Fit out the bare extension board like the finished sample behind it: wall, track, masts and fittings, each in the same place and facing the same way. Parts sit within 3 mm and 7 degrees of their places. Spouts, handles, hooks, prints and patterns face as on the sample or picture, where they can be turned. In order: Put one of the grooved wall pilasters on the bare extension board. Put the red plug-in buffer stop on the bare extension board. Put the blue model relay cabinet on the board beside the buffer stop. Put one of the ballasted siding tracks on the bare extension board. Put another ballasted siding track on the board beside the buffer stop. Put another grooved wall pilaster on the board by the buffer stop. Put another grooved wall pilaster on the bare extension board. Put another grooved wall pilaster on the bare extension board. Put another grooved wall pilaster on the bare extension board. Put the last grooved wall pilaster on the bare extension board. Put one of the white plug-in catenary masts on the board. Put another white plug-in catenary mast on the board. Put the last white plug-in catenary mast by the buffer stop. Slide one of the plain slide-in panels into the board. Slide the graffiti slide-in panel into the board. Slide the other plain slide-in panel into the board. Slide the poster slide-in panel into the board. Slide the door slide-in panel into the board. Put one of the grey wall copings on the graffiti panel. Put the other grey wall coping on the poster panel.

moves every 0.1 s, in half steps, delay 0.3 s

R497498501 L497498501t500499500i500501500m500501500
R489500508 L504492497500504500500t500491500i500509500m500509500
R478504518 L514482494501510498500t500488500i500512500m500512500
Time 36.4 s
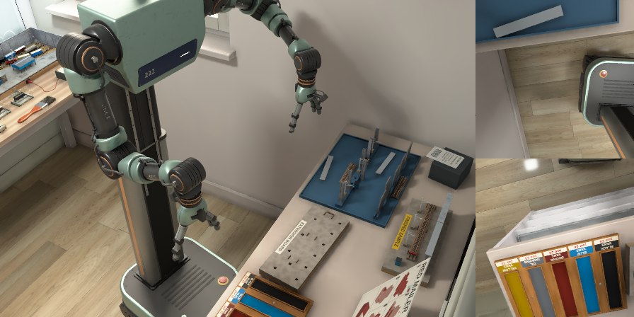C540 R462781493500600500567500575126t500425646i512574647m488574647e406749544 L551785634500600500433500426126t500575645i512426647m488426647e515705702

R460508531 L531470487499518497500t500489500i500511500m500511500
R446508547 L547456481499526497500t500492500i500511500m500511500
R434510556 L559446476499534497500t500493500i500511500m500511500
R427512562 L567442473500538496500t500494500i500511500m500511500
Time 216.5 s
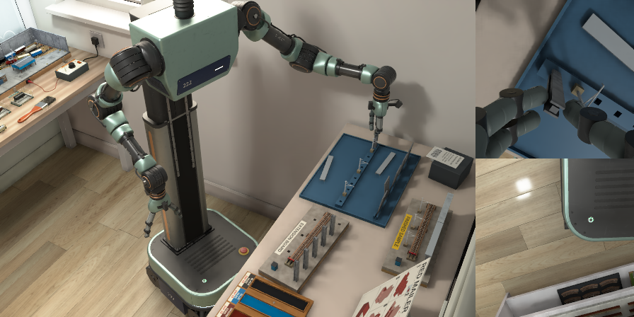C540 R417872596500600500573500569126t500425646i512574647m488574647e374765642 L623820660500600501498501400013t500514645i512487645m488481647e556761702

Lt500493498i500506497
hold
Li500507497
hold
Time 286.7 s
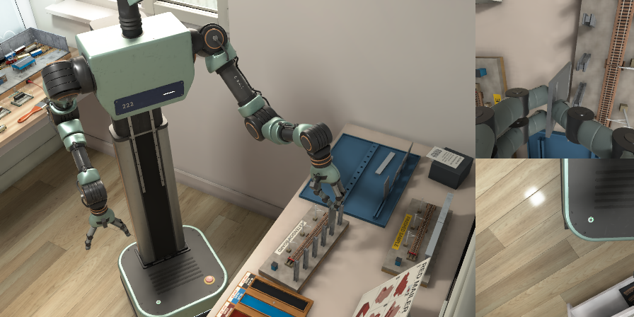C540 R368872579500600500589500546126t500425646i512574647m488574647e339765635 L559793535523596484421528555000t500505644i512489647m488489648e511769608

L460506473498502499500
L483516489
L496518500
L499512502
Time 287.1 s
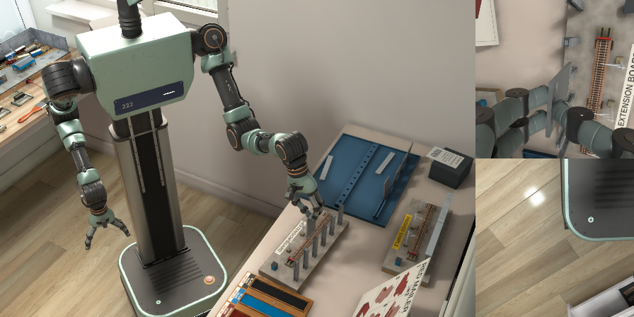C540 R367872579500600500589500546126t500425646i512574647m488574647e339765635 L543791522525595482423531556000t500505644i512489647m488489648e496770597

L499504502
hold
hold
L501490503
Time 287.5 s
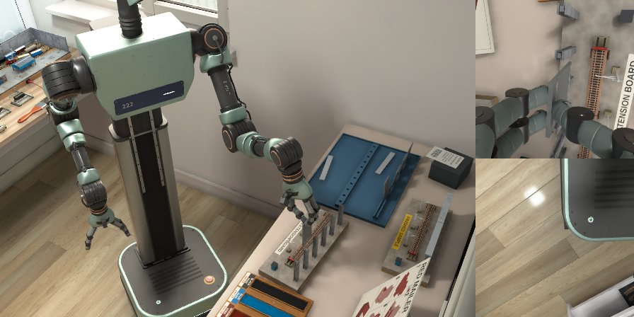C540 R368872579500600500589500546126t500425646i512574647m488574647e339765635 L541795521525595482423531556000t500505644i512489647m488489648e493771596

L502484501
L507486499498500504500
L512492499496498507500
L516498499496498509500
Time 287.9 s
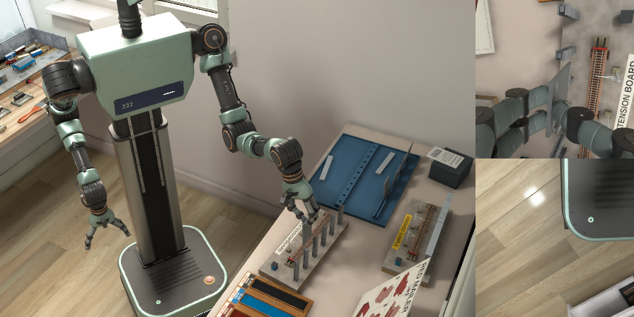C540 R368872579500600500589500546126t500425646i512574647m488574647e339765635 L541794521525595481423531556000t500505644i512489647m488489648e493771596

L515500496496500509500
L513498495496500509500
L511498496496500507500
L506498501
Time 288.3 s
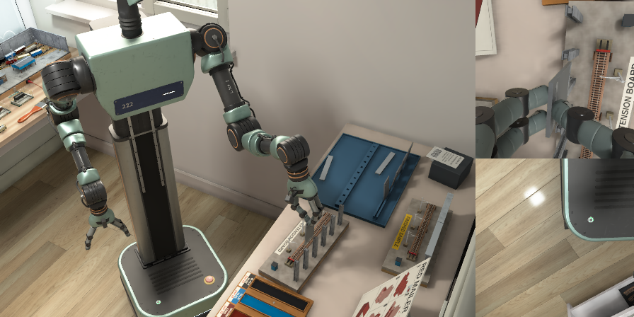C540 R368872579500600500589500546126t500425646i512574647m488574647e339765635 L543793520520596480421528555000t500505644i512489647m488489648e497770596

L501500503499500502500
hold
L499498502
hold
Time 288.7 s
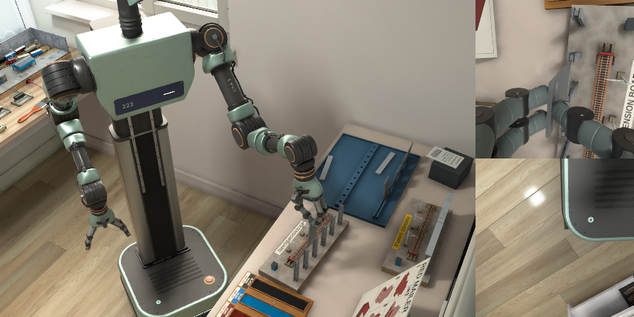C540 R368872579500600500589500546126t500425646i512574647m488574647e339765635 L545793519516596478420526555000t500505644i512489647m488489648e502768597

hold
L499502502500498500500
L499506502
L497508501501498498500
L497506501
L498506499504500497500
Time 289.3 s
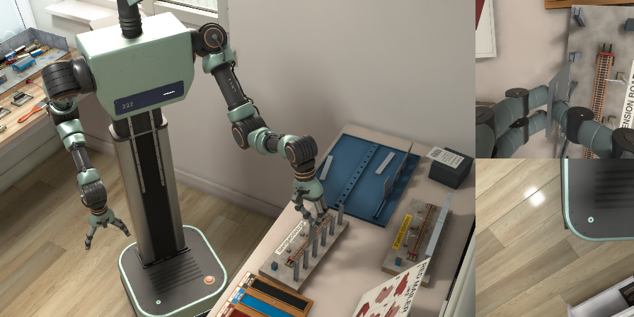C540 R368872579500600500589500546126t500425646i512574647m488574647e339765635 L545794519516596478420525554000t500505644i512489647m488489648e502768597

L496506498504500496500
L496506496507500495500
L493508496507500495500
L495502497
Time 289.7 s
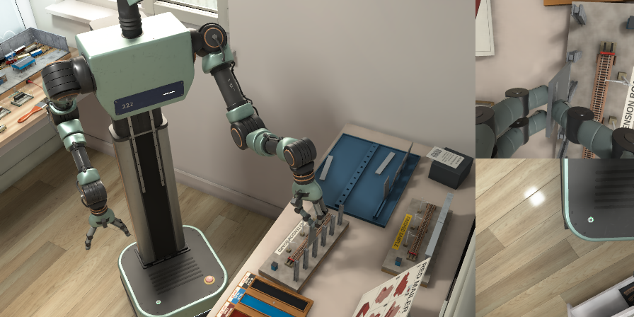C540 R368872579500600500589500546126t500425646i512574647m488574647e339765635 L545796519518596480420526554000t500505644i512489647m488489648e500768596

hold
hold
hold
hold
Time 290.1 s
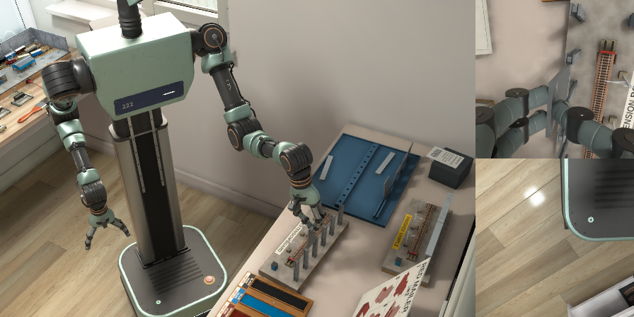C540 R368872579500600500589500546126t500425646i512574647m488574647e339765635 L544797518520597483421526555000t500505644i512489647m488489648e498768594

L501498503
hold
hold
hold
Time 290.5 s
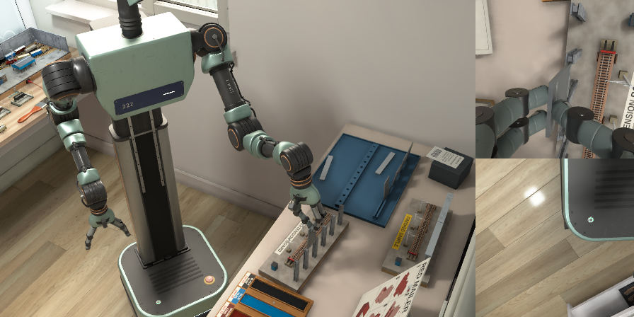C540 R368872579500600500589500546126t500425646i512574647m488574647e339765635 L545797518520596483421526555000t500505644i512489647m488489648e498768594

L497510501503500499500
L496522500504500497500
L496532498
L497540501
L499546502
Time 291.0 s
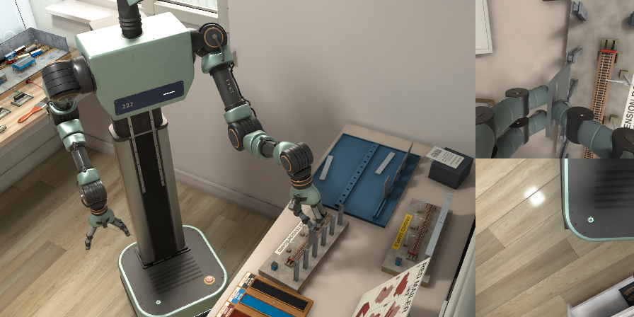C540 R368872579500600500589500546126t500425646i512574647m488574647e339765635 L545798518520597484421526555000t500505644i512489647m488489648e498768594

L499550502
L499544502
L498538504
L499528502
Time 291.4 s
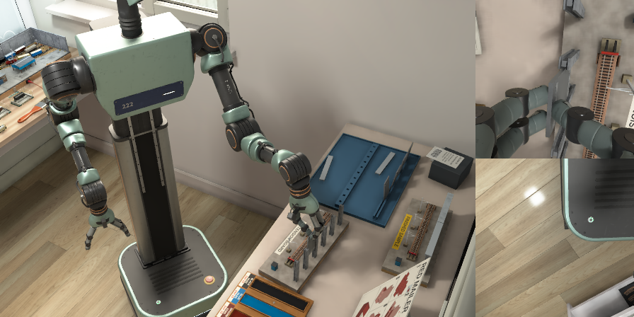C540 R368872579500600500589500546126t500425646i512574647m488574647e339765635 L544808518521597485421526555000t500505644i512489647m488489648e496770596

L499518502
L499508502
hold
hold
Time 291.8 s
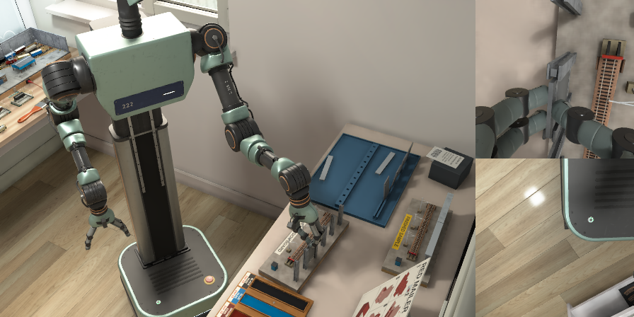C540 R368872579500600500589500546126t500425646i512574647m488574647e339765635 L544815518521597485421526555000t500505644i512489647m488489648e496771597

Lt500496498i500501499m500501499
Lt500499500i500501500
L499490502t500501500i500499500m500499500
L499482502t500503500i500499500m500499500
L499470502t500504500i500497500m500497500
L499462502t500504500i500496500m500496500
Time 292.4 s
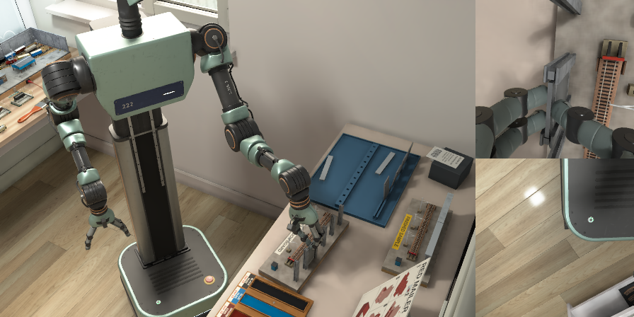C540 R368872579500600500589500546126t500425646i512574647m488574647e339765635 L544817518521597485421526555001t500506644i512488648m488488648e495771597

L499464502t500513501i500489499m500490499
L499474502t500514501m500491499
L499484502i500493499
Lt500506501
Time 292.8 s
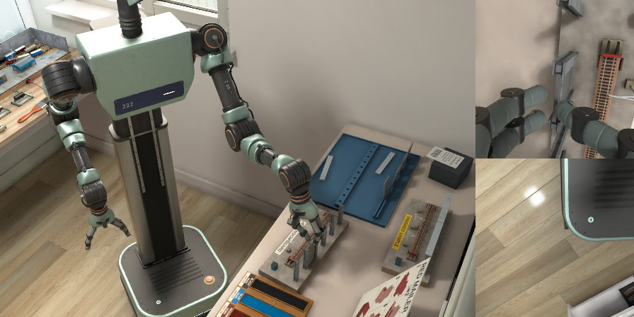C540 R368872579500600500589500546126t500425646i512574647m488574647e339765635 L544810518521596485421526555008t500510644i512485648m488485648e496770596

hold
hold
L510496512
L522494527499502497500
L539492548497502496500
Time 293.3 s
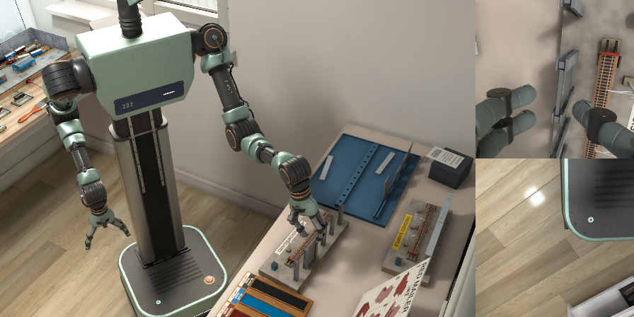C540 R368872579500600500589500546126t500425646i512574647m488574647e339765635 L544808518521597485421526555029t500523645i512477647m488477647e496770596

L553490564496502496500
L564486574496502496500
L566486578496502494500
L564486574496502494500
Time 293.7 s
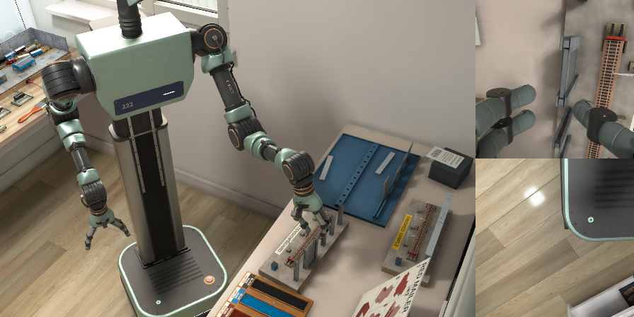C540 R368872579500600500589500546126t500425646i512574647m488574647e339765635 L549807523522596484422528556030t500524646i512477647m488477647e499771601

L556488568496502494500
L540490549
L526492533498500499500
L512494517498500499500
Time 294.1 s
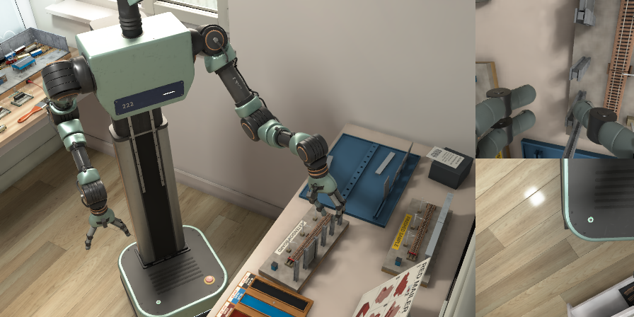C540 R368872579500600500589500546126t500425646i512574647m488574647e339765635 L565804541527594480424533556030t500524646i512477647m488477647e513773621

hold
hold
hold
hold
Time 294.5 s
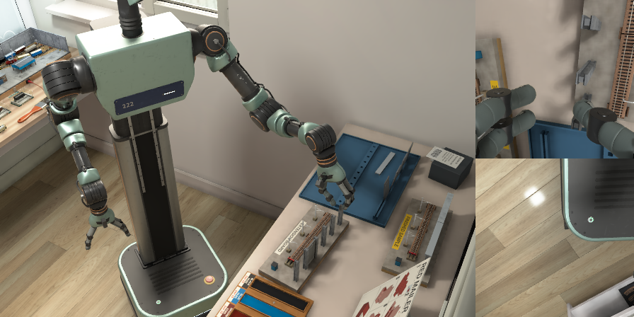C540 R368872579500600500589500546126t500425646i512574647m488574647e339765635 L570803547528594479425535556030t500524646i512477647m488477647e517772626

hold
hold
L498498499
hold
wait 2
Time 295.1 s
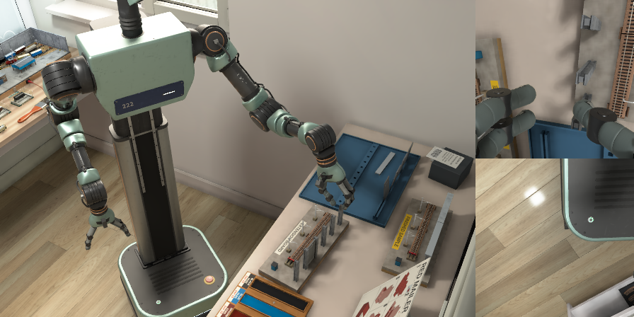C540 R368872579500600500589500546126t500425646i512574647m488574647e339765635 L570803547528594479425535556030t500524646i512477647m488477647e517772626

B504502505
B514509518
B527517534
B534522543
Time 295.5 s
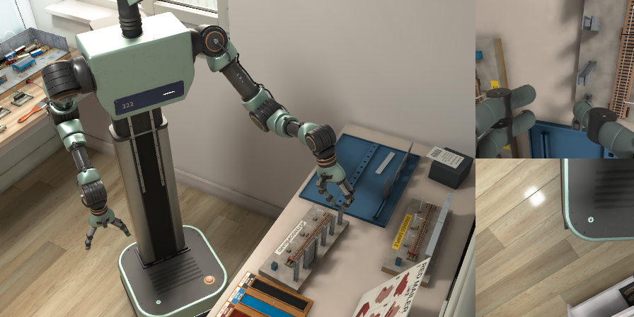C540 R368872579500600500589500546126t500425646i512574647m488574647e339765635 L570803547528594479425535556030t500524646i512477647m488477647e517772625

B533521541
B524515530
hold
hold
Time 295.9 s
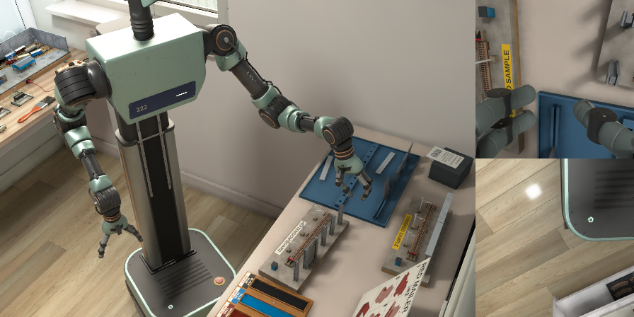C540 R384872568500600500584500555126t500425646i512574647m488574647e348765623 L589803557530594482420535548030t500524646i512477647m488477647e526772629

hold
hold
hold
hold
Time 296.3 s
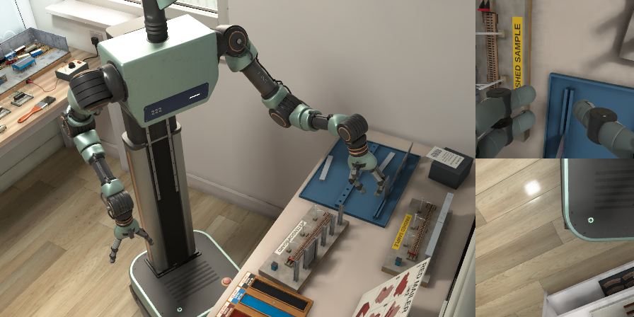C540 R391872565500600500582500558126t500425646i512574647m488574647e355765616 L595803561531594482418535545030t500524646i512477647m488477647e532772632

hold
hold
hold
hold
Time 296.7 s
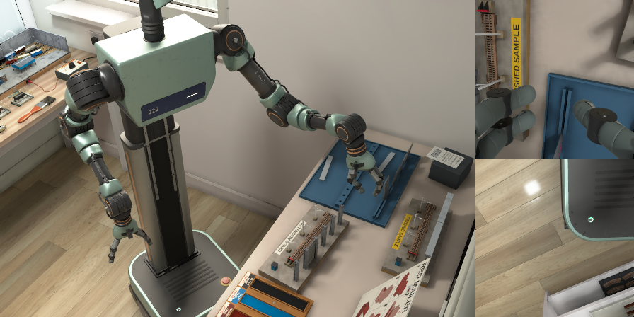C540 R391872564499600500582500558126t500425646i512574647m488574647e355765616 L596804560530594483418535545030t500524646i512477647m488477647e532772631

L507502513
L520510528499500497500
L534518553497502496500
L543522571496502494500
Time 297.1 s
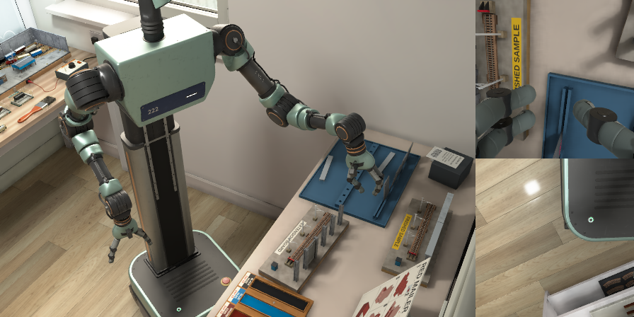C540 R391872565500600500582500558126t500425646i512574647m488574647e355765616 L595803561531594483418535545030t500524646i512477647m488477647e532772632

L549524585496502494500
L550526588496502494500
L550526583496502494500
L548524575496502494500
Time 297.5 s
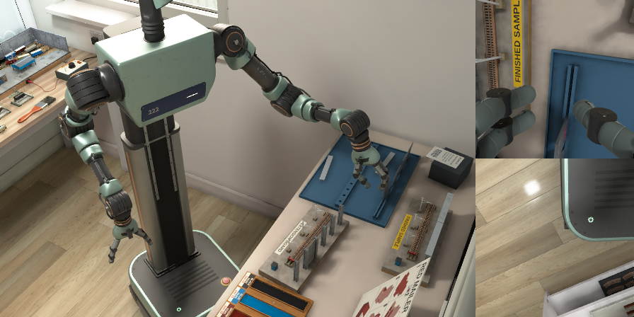C540 R391872565500600500582500558126t500425646i512574647m488574647e355765616 L604808572534592481420539545030t500524646i512477647m488477647e536769643

L535516555498502495500
L522510538
L509504518
hold
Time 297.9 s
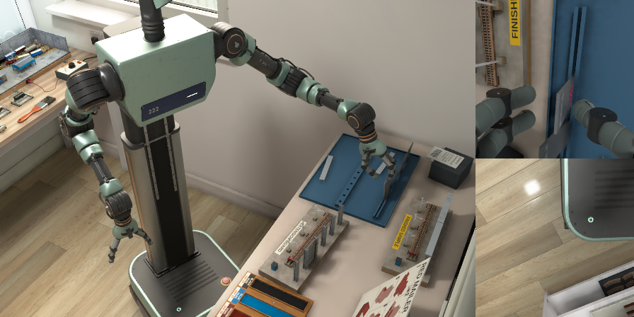C540 R391872565500600500582500558126t500425646i512574647m488574647e355765616 L615813589537590478422543545030t500524646i512477647m488477647e540761661

hold
hold
L498496499498500499500
L498498499
L498510499
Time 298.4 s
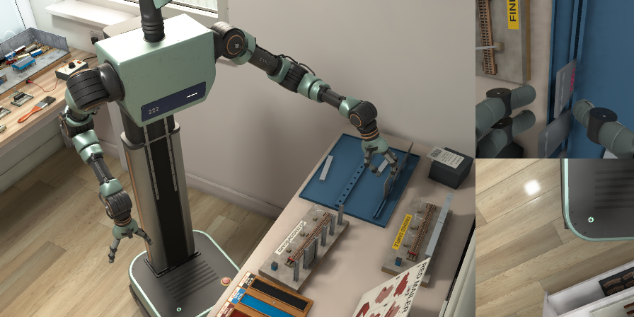C540 R391872565500600500582500558126t500425646i512574647m488574647e355765616 L617815593538590478422543546030t500524646i512477647m488477647e541758664

L499522497
L502528496
L501530498
L501526498
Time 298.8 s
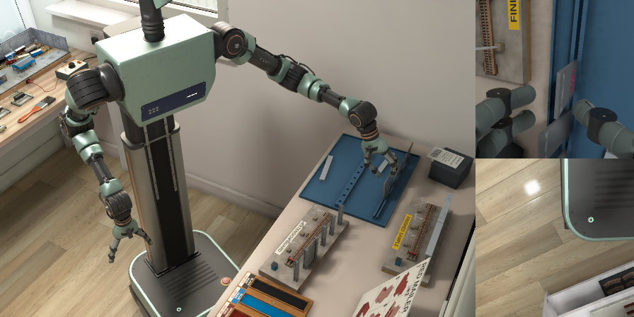C540 R391872565500600500582500558126t500425646i512574647m488574647e355765616 L617815593538590477423544545030t500524646i512477647m488477647e541759664

L501520498
L498510499
hold
hold
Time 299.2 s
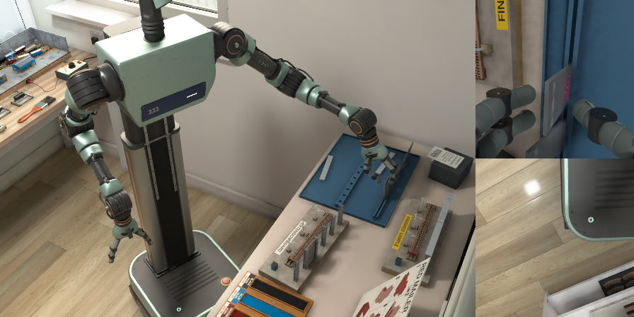C540 R391872565500600500582500558126t500425646i512574647m488574647e355765616 L617822592538590477422544545030t500524646i512477647m488477647e539762661

hold
Lt500495500i500503501m500503501
Lt500493499
Lt500493499
Lt500493499i500503501m500503501
